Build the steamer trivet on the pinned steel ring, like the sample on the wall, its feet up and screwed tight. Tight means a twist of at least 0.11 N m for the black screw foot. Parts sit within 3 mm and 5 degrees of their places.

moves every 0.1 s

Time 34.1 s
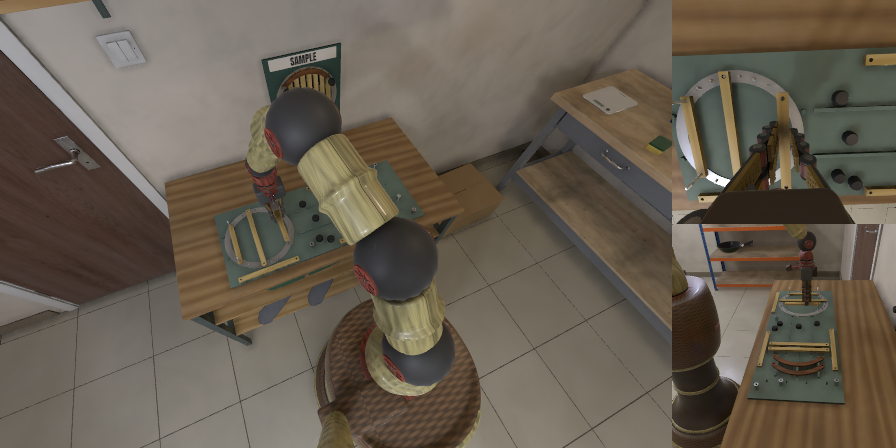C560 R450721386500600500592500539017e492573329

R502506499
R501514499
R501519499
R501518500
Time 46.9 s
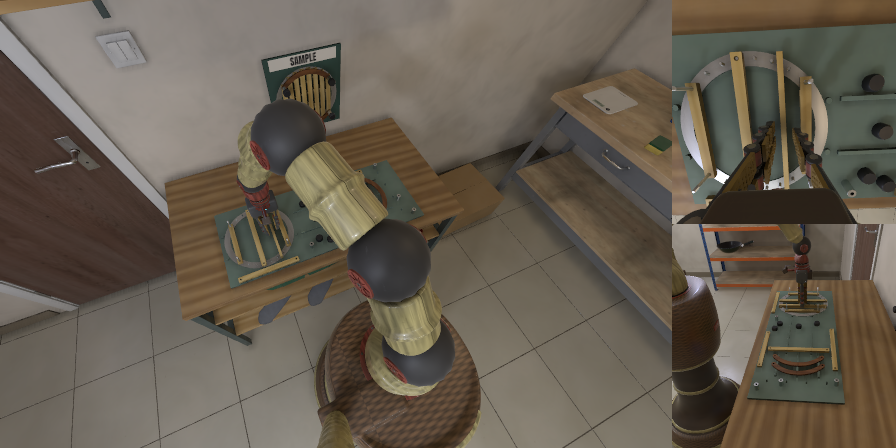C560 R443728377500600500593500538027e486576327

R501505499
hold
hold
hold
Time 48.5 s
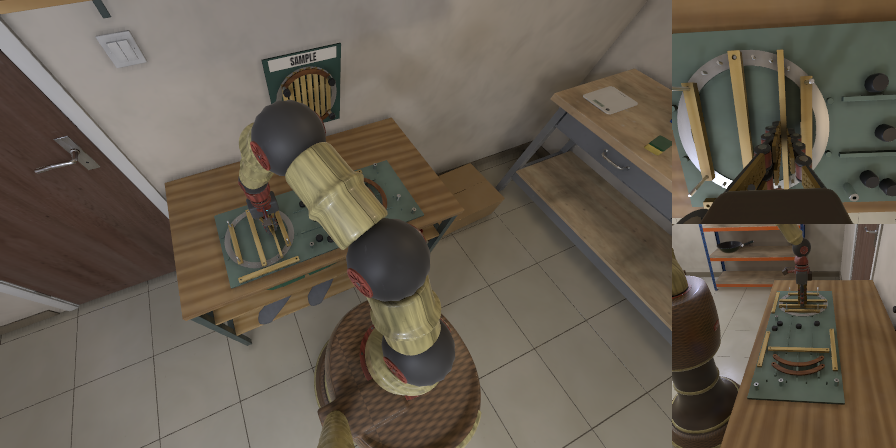C560 R443729377500600500593500538008e486577327

hold
hold
R501489499
R501479499
R503466500
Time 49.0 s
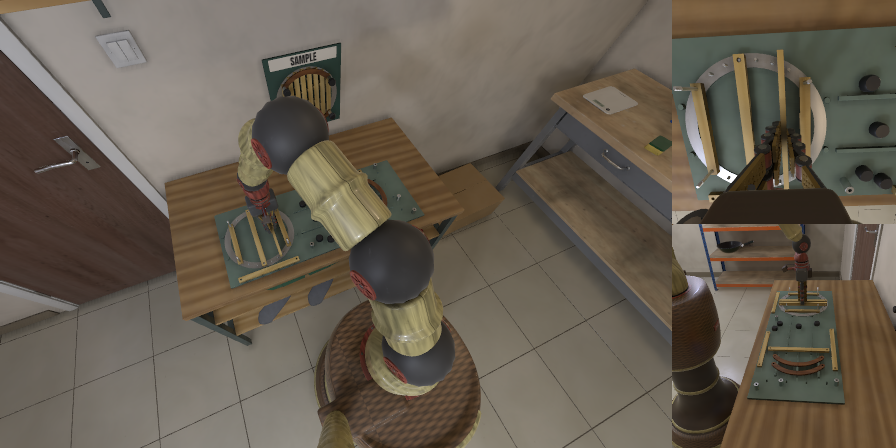C560 R444724377499600500593501538008e488574326

R508460502500500498500
R520467508502500493500
R534482513505500488500
R543494517506500484500
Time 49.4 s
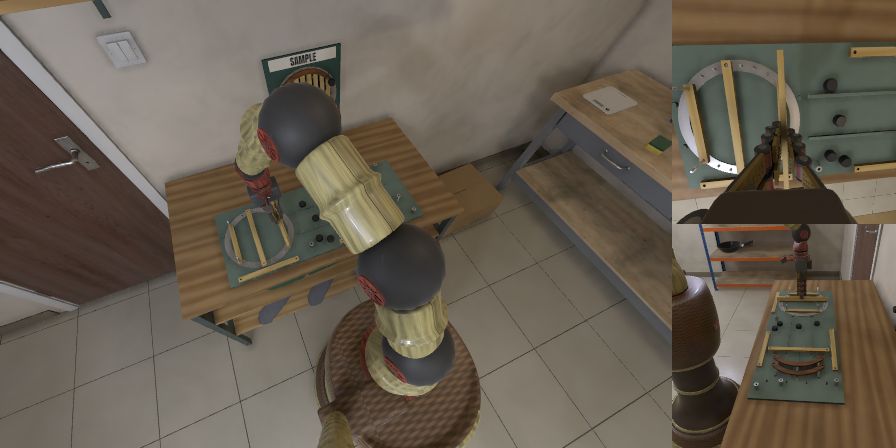C560 R453713381510599505592489538008e492567323

R547498519507500483500
R549500519507500482500
R550500519508500482500
R549499519508500482500
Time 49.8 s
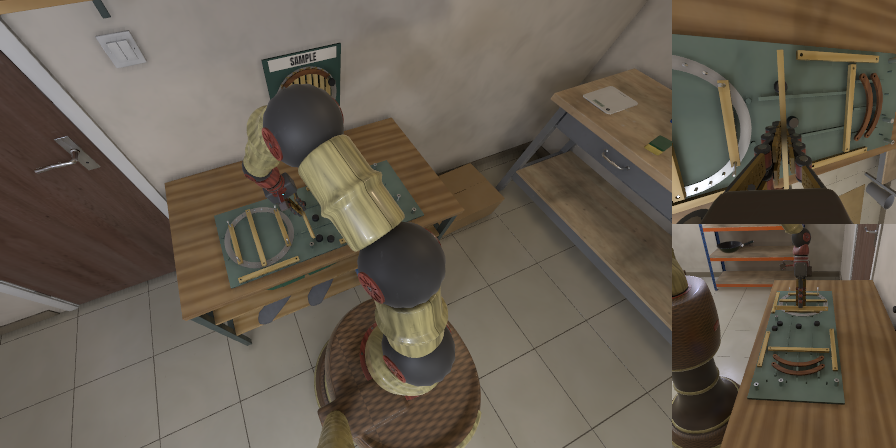C560 R473713389534593514586463536008e492569324

R548500519508500483500
R547503518508500483500
R544507517508500483500
R537516514507500484500
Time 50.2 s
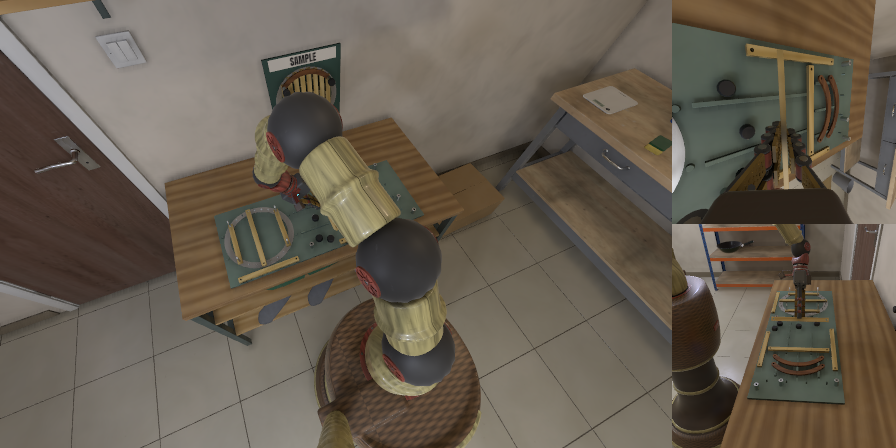C560 R491716396555581522575441531008e492575329

R530524511506500485500
R521523507505500489500
R512517504503500493500
R506508501502499497500
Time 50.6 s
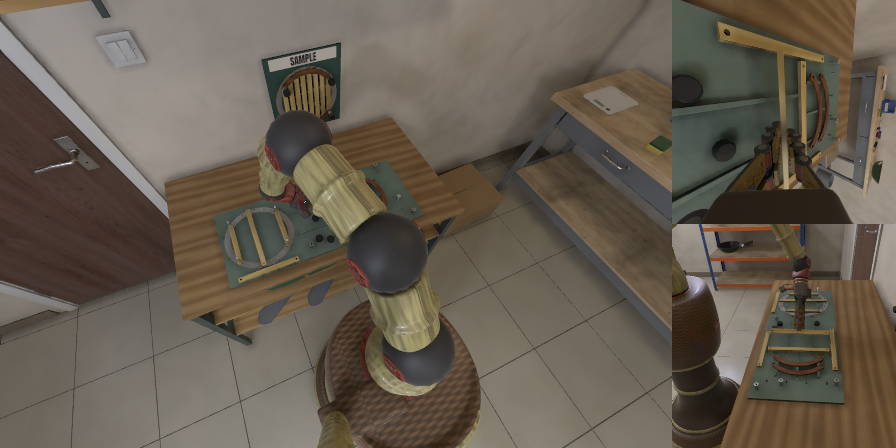C560 R499725399566571526566429527008e488586334

hold
hold
R501499499
hold
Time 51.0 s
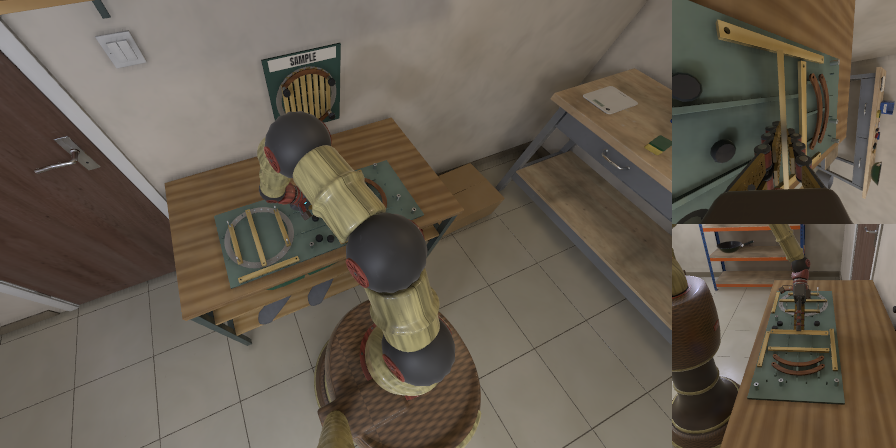C560 R499725399565571527565429527008e488587335

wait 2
R501499499
hold
R501499500
hold
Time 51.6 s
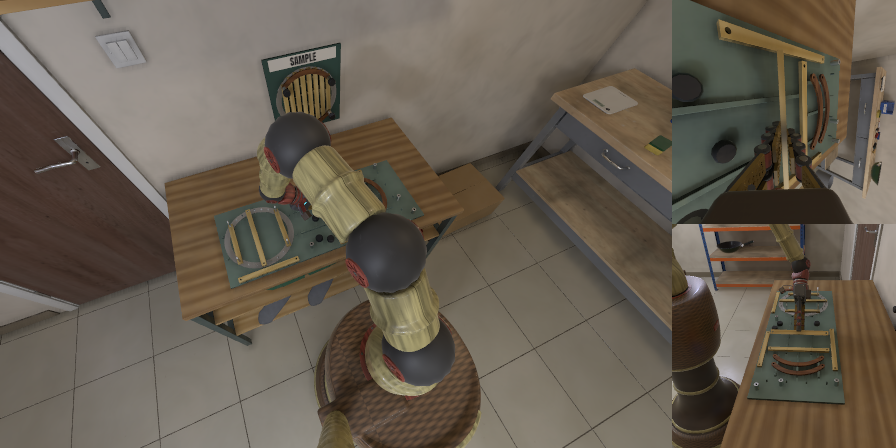C560 R499725399565571527565429527008e488588335

hold
R501505500
R502510500
R502511500
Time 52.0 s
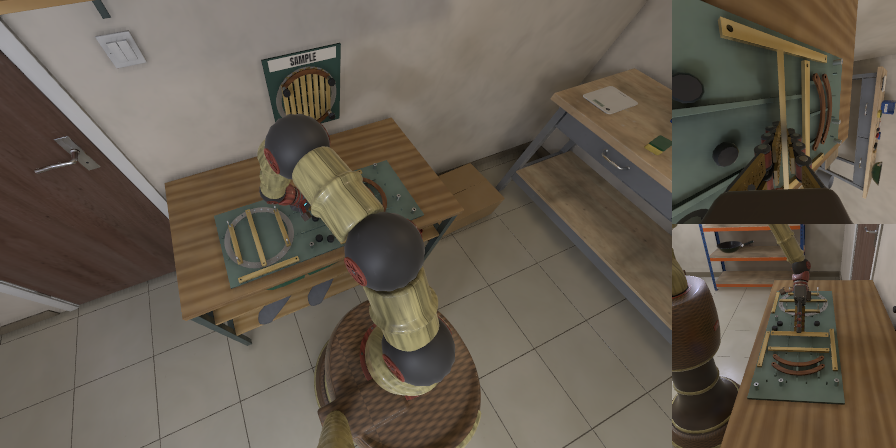C560 R499728400566571527565429527008e487590336

R501507500
R501503499
hold
hold
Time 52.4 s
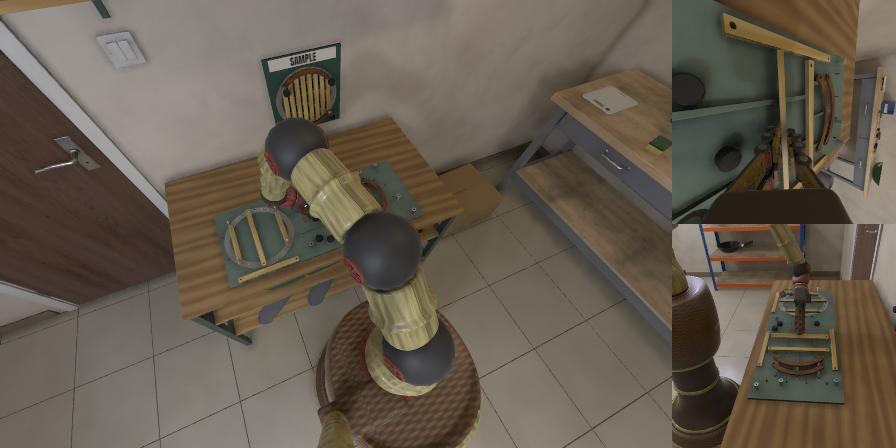C560 R499730400566570527565429527008e486591336

R501501499500500501515
hold
hold
hold
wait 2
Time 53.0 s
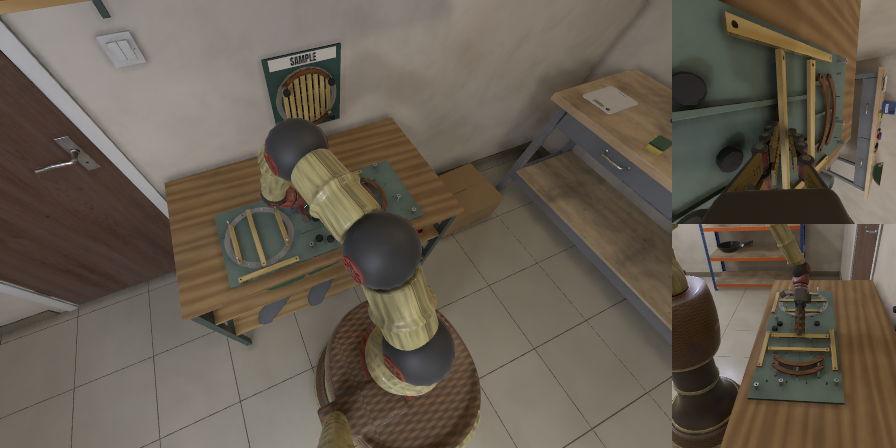C560 R499730400565571527565429527017e486592336

hold
R502498499
R500497498
R496496497
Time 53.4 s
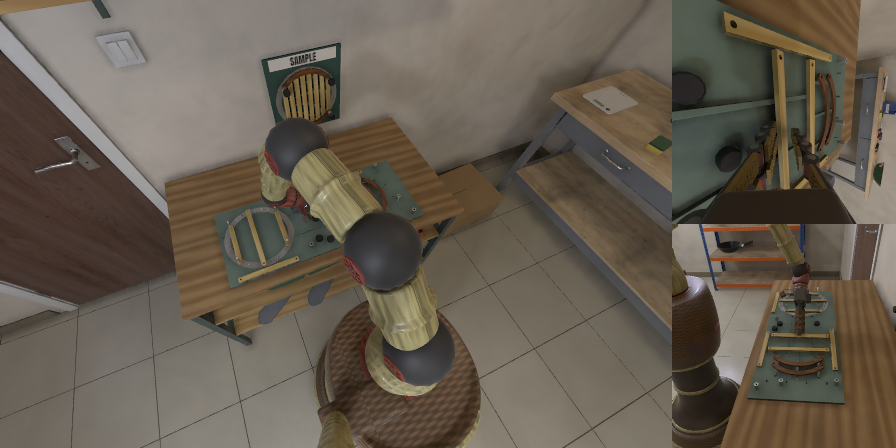C560 R499730399565571527566429527023e487591336

R494494497
R494492497499500501500
R497490498498500504500
R500487499497500508500
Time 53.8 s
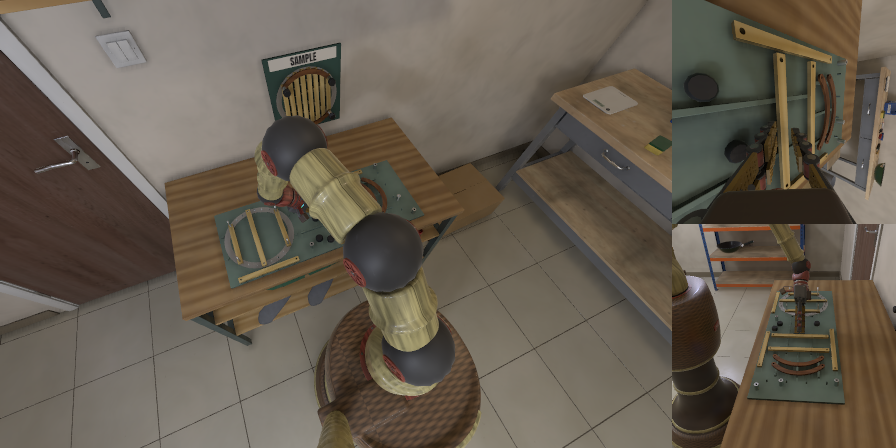C560 R496728398564573526567431528023e487588334

R503485500495501512500
R505485501494501515500
R505487502493500516500
R504491502493500516500
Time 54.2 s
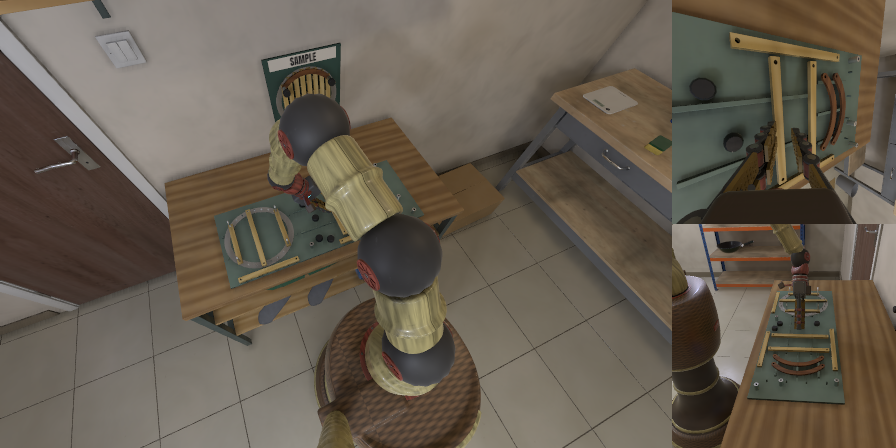C560 R497722399548585520579448532023e496577333

R504494501493500517500
R505495501493500517500
R505494501493500517500
R506495501493500517500
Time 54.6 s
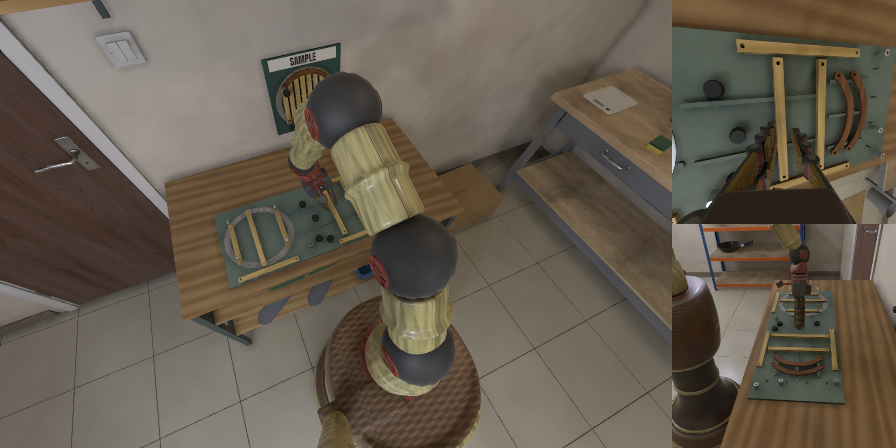C560 R498721399526596510589472536023e507570334

R506495502493500516500
R506496501494500515500
R505496501495500513500
R504497500496500509500
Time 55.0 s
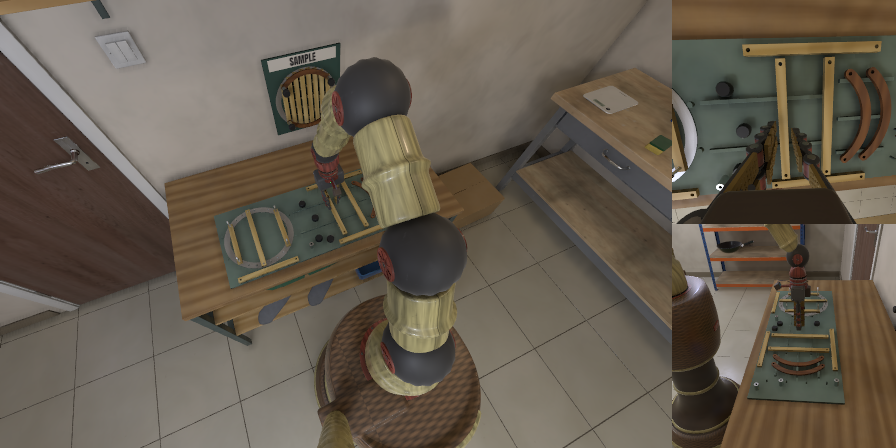C560 R500719400505600502592495538023e516567336

R502498500498500505500
R501499500499500502500
R500498499
R500498499
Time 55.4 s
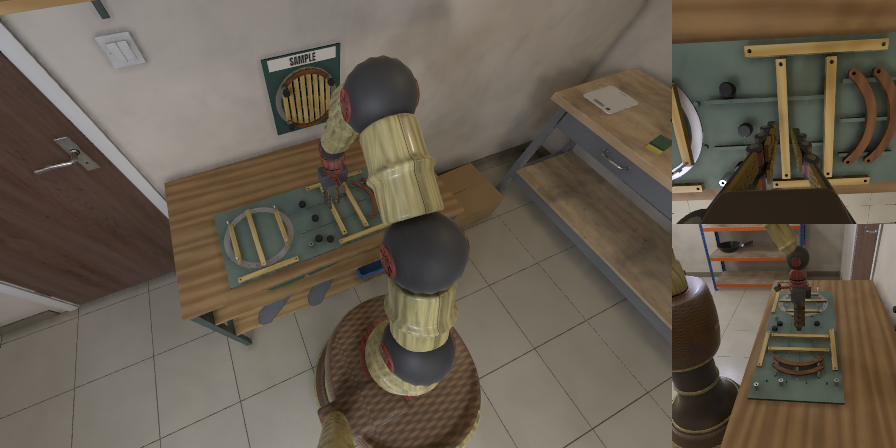C560 R500719400500600500593500538023e518567337

hold
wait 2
R501498498
hold
hold
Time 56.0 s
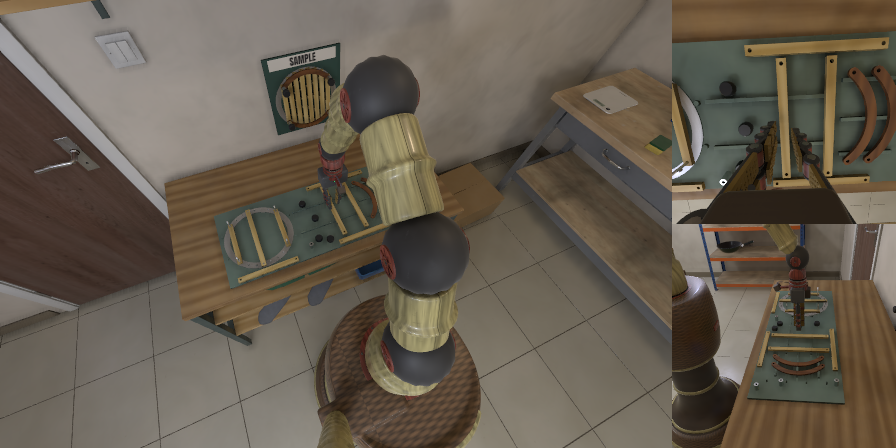C560 R500719400500600500593500538023e518567337

hold
hold
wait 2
R500507500
R500516500
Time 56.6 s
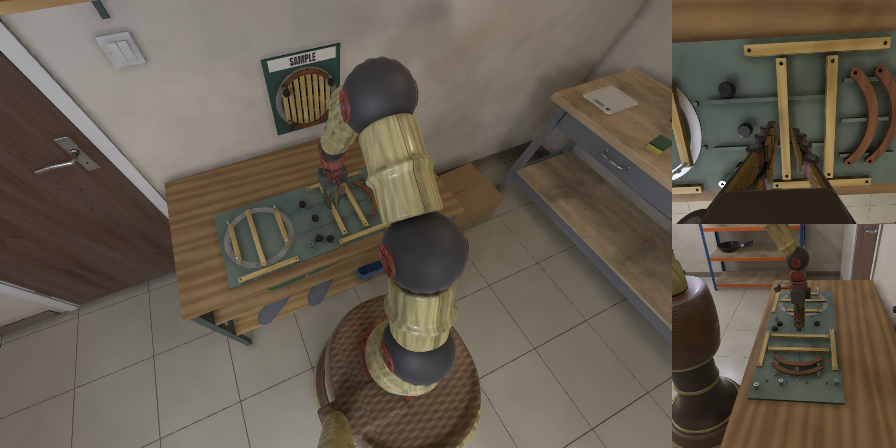C560 R500721400500600500593500538023e518568338

R501522500
R501520500
R501515499
R500509499
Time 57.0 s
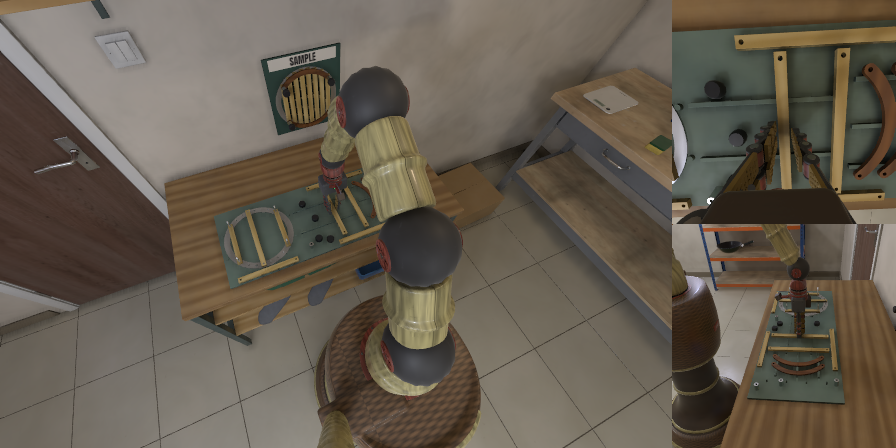C560 R500730400500600500593500538023e517574342

R500504499
hold
R501498499
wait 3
R500498499500500500487
hold
hold
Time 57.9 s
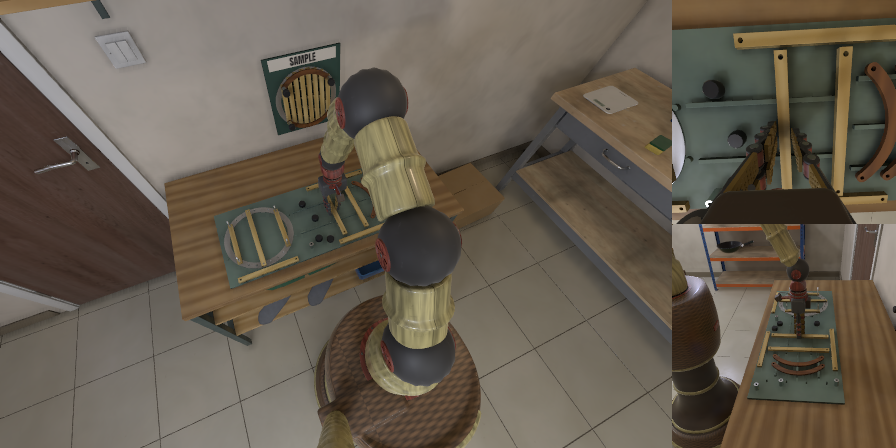C560 R500730400500600500593500538023e517575342

R501499500
hold
hold
hold
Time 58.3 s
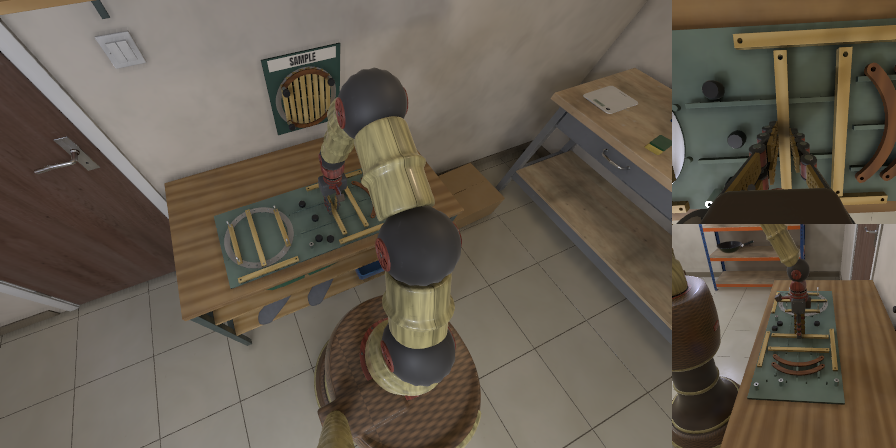C560 R500730400500600500593500538017e517575342

R501498499500500500492
hold
hold
R500489499
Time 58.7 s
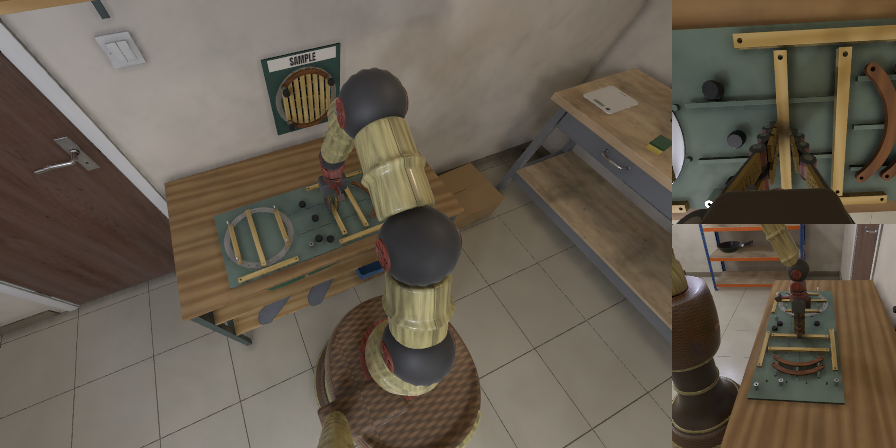C560 R500730400500600500593500538017e517575342

R499478498
R492466496
R484463492
R469471487
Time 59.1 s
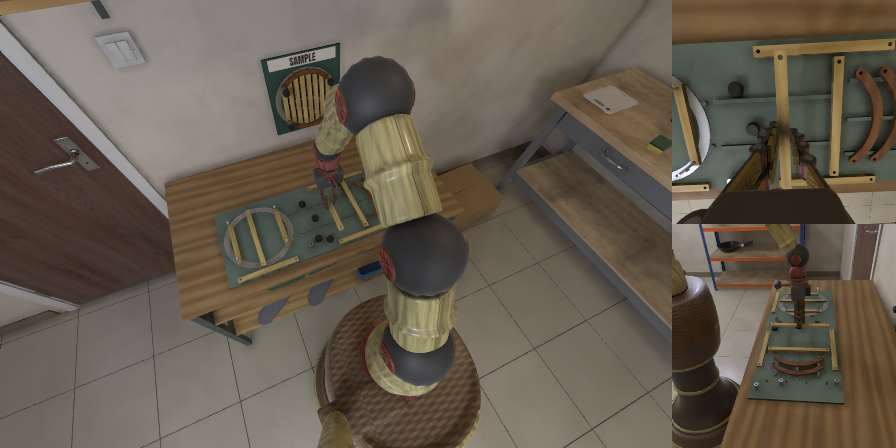C560 R495717398500600500593500538017e516567336

R458485482
R451495480
R450497480500500501500
R451498479
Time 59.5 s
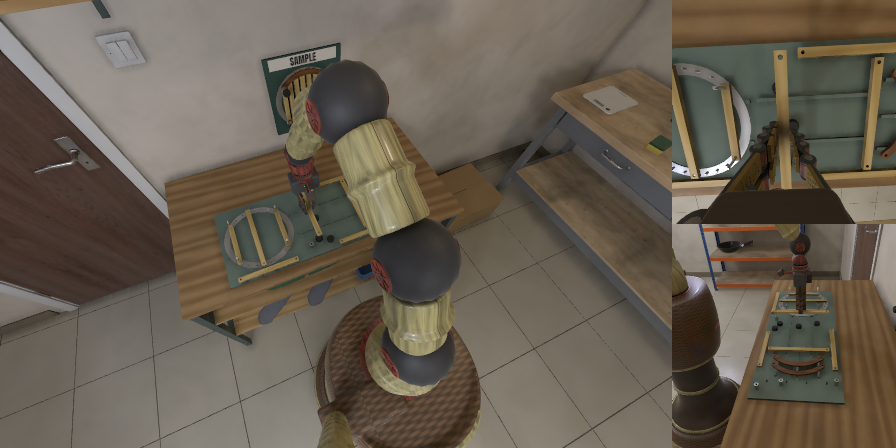C560 R475715390501600500593499538017e507565330

R452498479
R452498479
R452498479
R452499479
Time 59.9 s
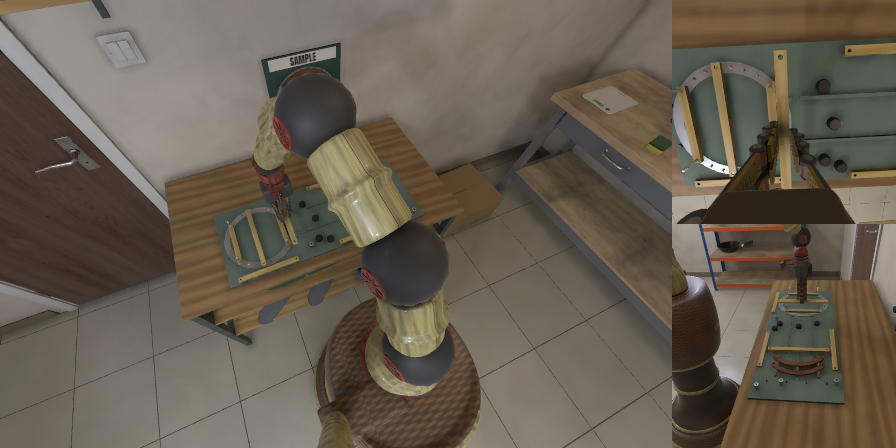C560 R454715382501600501593499538017e497566326

R453502480
R463513484
R475524489
R489526494
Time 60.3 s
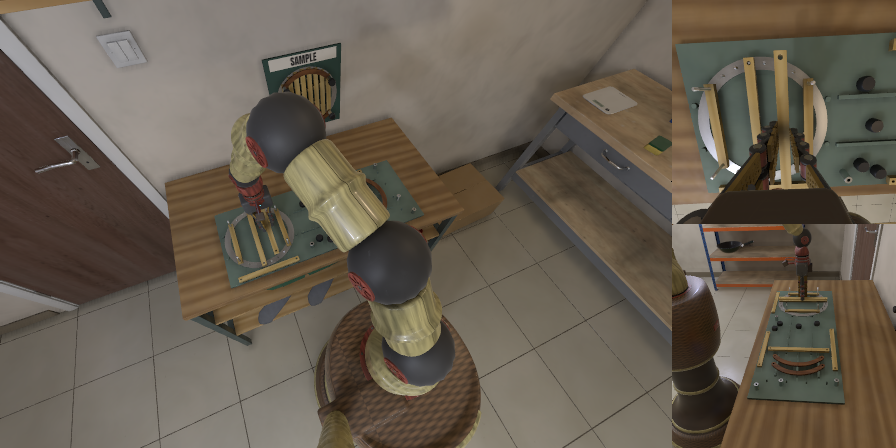C560 R440722376501600500593499538017e487572324

R498520498
R502509500
R502502500
hold
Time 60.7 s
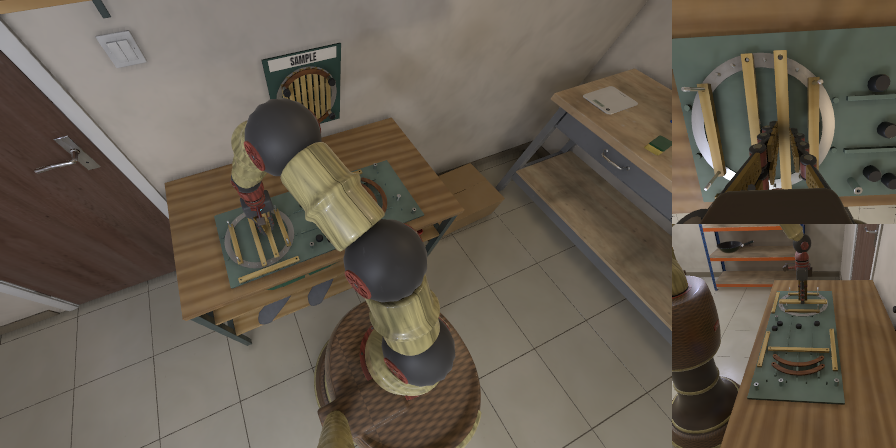C560 R440726376500600500593500538017e485575326

hold
hold
hold
R502498500
hold
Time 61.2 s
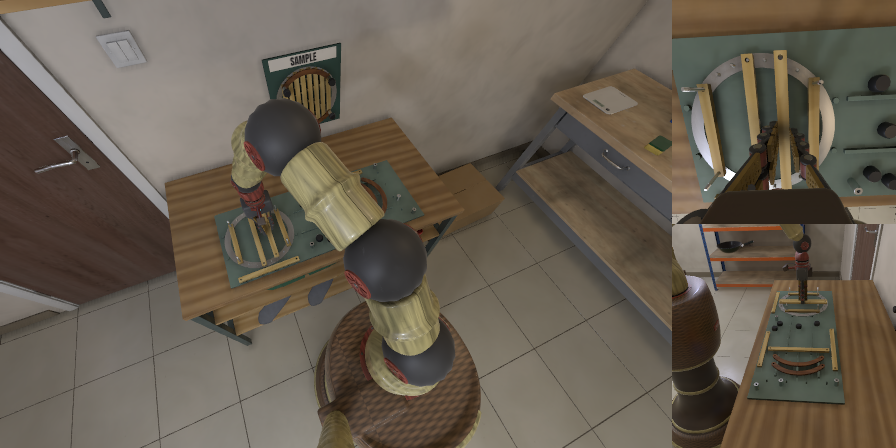C560 R440726376500600500593500538017e485575326

hold
hold
R501498500
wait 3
R502501499500499501500
R502505499
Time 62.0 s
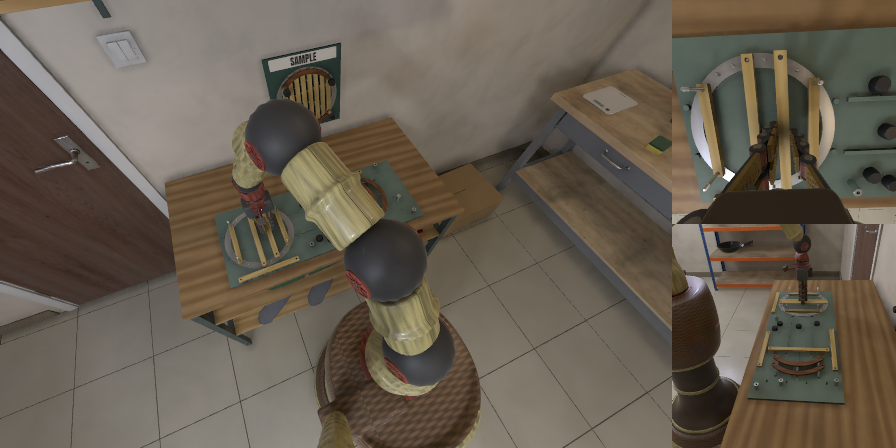C560 R440727376500600500592500538017e485576326

R502507499
R501505499
R501505499
R501504499
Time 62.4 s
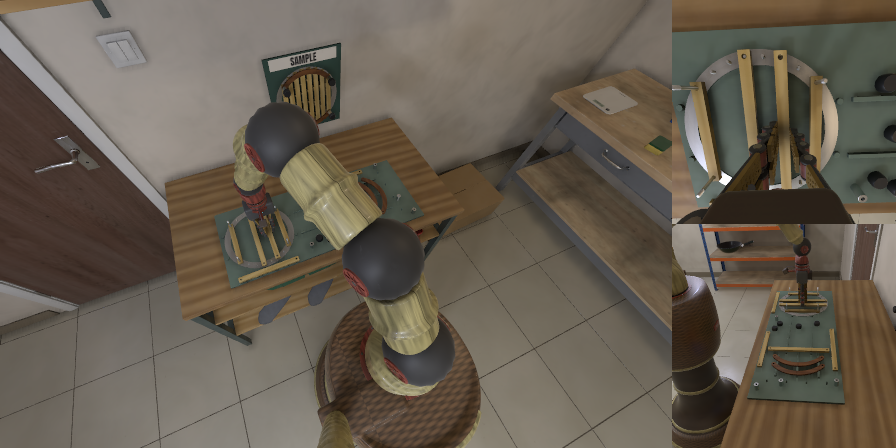C560 R440730376500600500592500538017e484578327

R501503500
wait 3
R501498500500500500510
R501498500500500500506
hold
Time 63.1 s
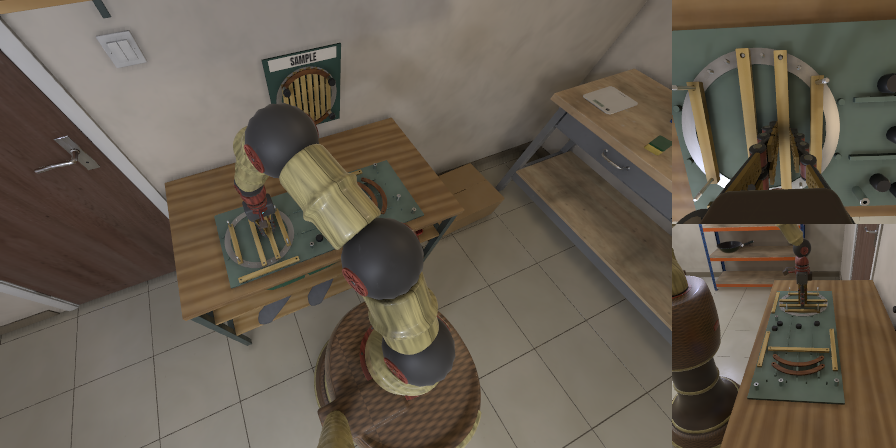C560 R440731376500600500592500538017e483578328

hold
hold
hold
hold
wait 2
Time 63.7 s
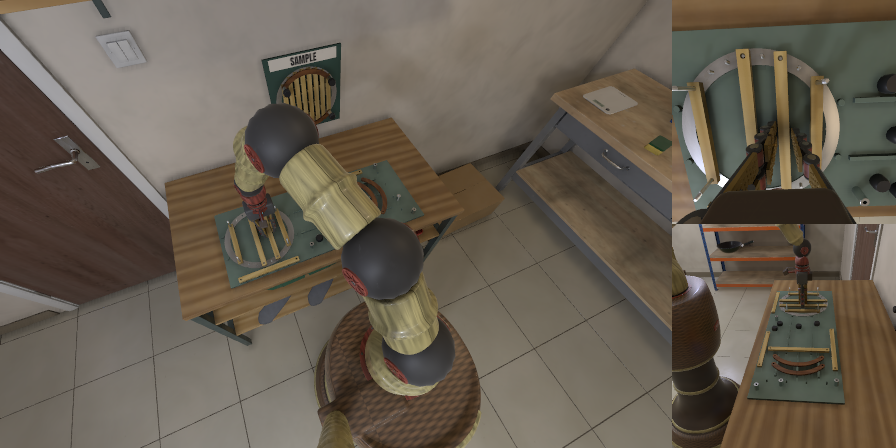C560 R440731376500600500592500538023e484578328

R502488499
R503476500
R510464503
R521462507
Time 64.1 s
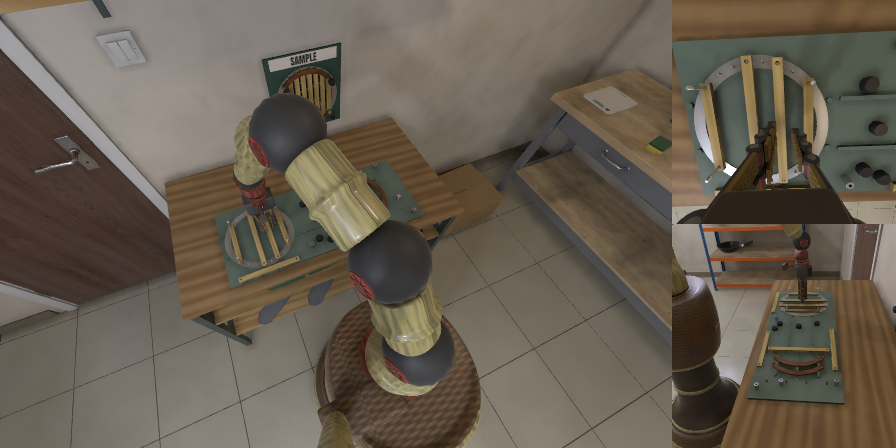C560 R443721377499600500592500539023e487573325

R535472514
R547486519
R553496521
R553498522
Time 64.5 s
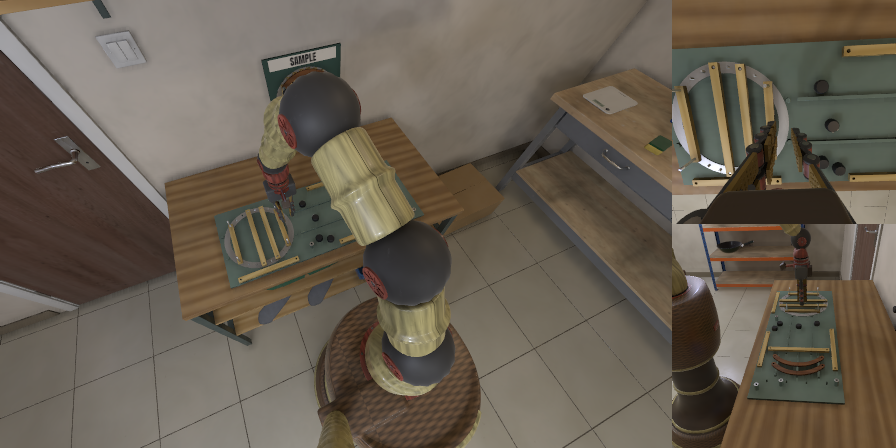C560 R461715385499600500592501538023e498566326

R553499520
R552498520
R553498520
R553499520
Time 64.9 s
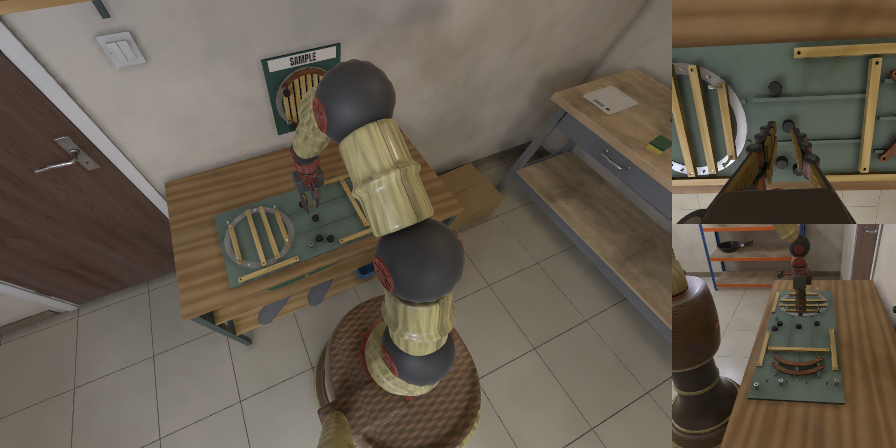C560 R483715393499600500592501539023e509565331

R553499520
R553499521
R553499521
R552499520
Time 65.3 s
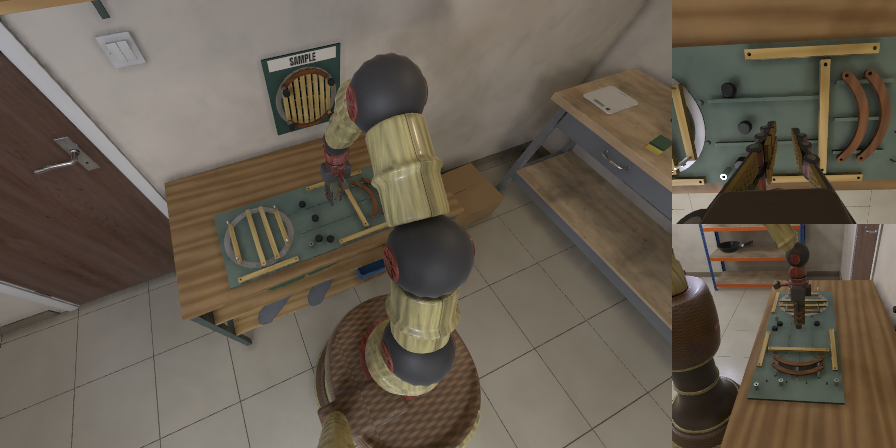C560 R505716402498600499592502538023e521566336

R550499519
R545500517
R531505512
R516510506501500498500
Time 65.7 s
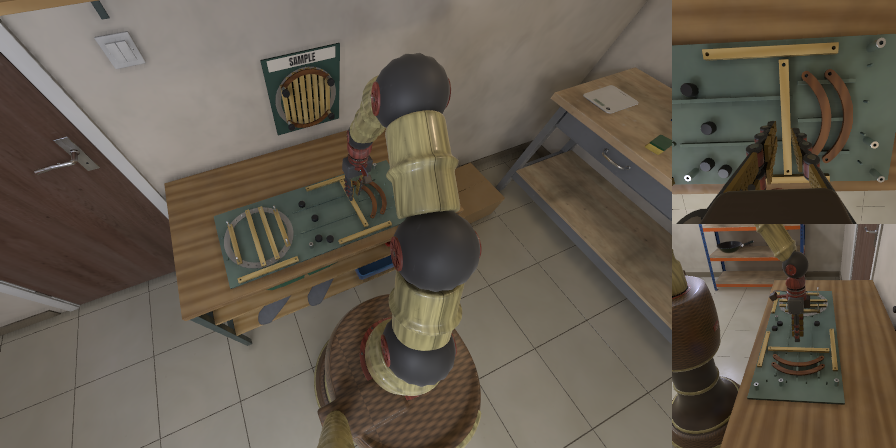C560 R520718408498600499592502538023e529568340

R504507502
R500501500
hold
R500499498500500500500
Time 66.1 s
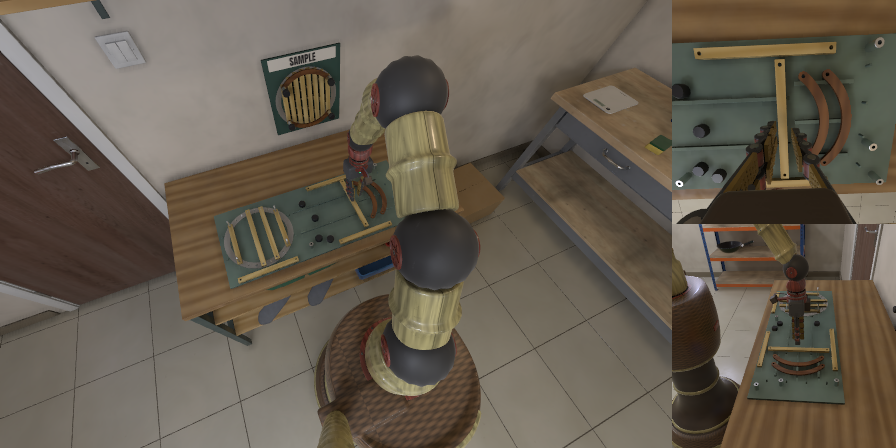C560 R521719409500600500592500538023e530569341

hold
hold
R500498499
hold
R499498498
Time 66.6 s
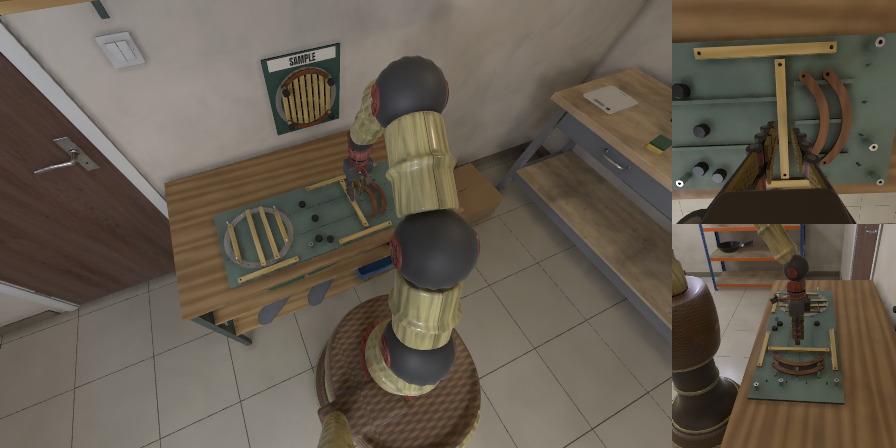C560 R521719409500600500592500538023e530570341

R499498497
hold
hold
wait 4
R499507500
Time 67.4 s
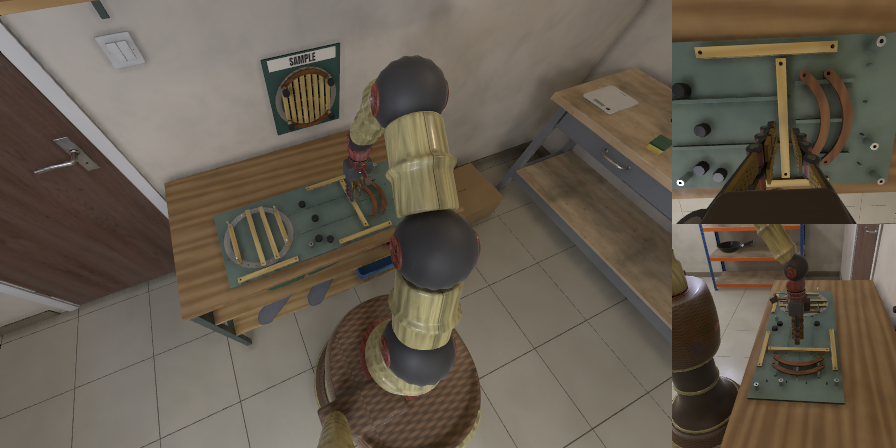C560 R521719408500600500592500538023e530569341

R498516500500501500500
R499521499
R499519500
R500514499
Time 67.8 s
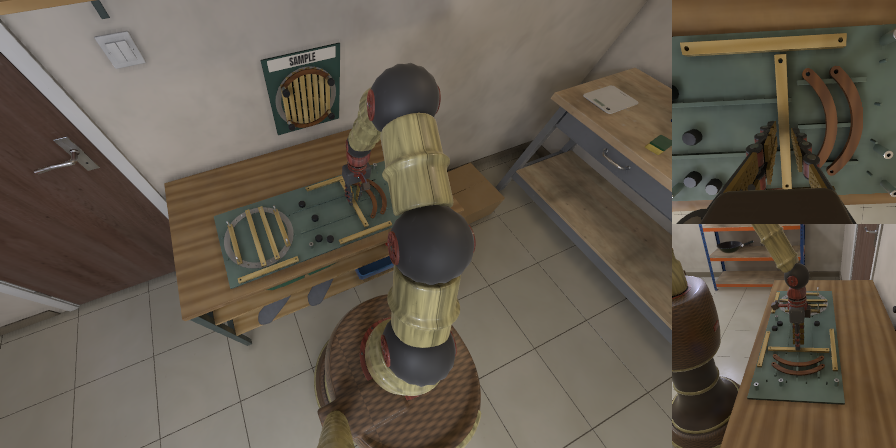C560 R520727409500600499593500538023e529575345

R500509498
R500503499
hold
hold
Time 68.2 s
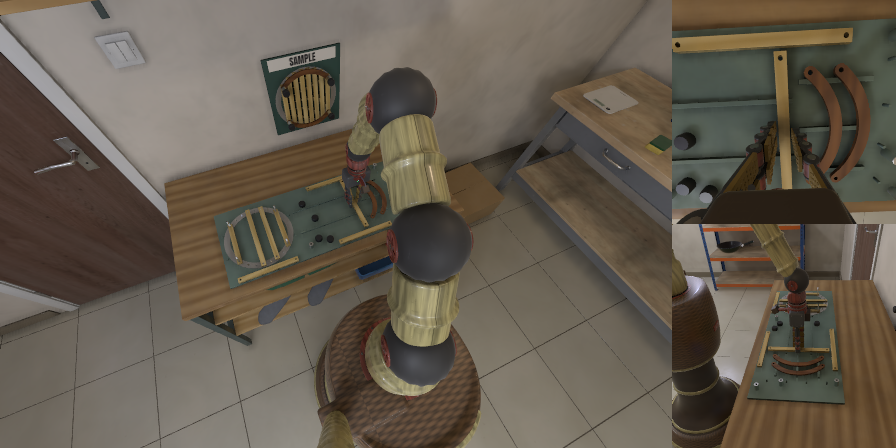C560 R520730409500600500593500538023e529577346

hold
R500499499500500500487
hold
hold
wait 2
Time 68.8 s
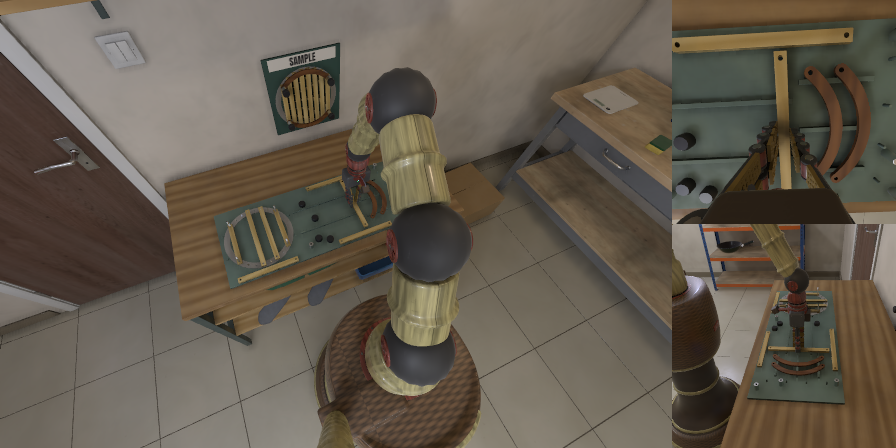C560 R520730409500600500593500538018e529577346

hold
hold
R500498499500500500492
hold
hold
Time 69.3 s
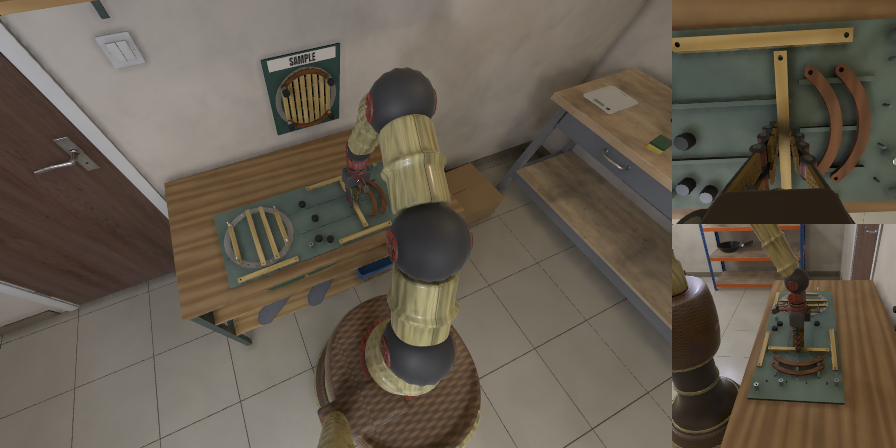C560 R520730409500600499593500538017e529577346

R500488499
R498476498
R490464495
R479461490
